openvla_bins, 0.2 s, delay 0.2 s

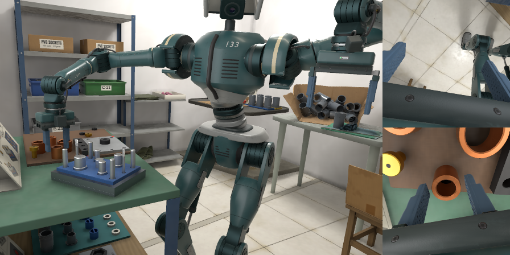R -459 65 989, -5 97 23, 66 -14 74, 51. L 339 -51 669, -5 97 22, -83 -17 53, 110. Base. Camera 361, 5 -97 -22

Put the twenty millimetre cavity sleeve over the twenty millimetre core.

128 129 128 129 128 127 2 128 128 128 128 128 128 255 128 128 128
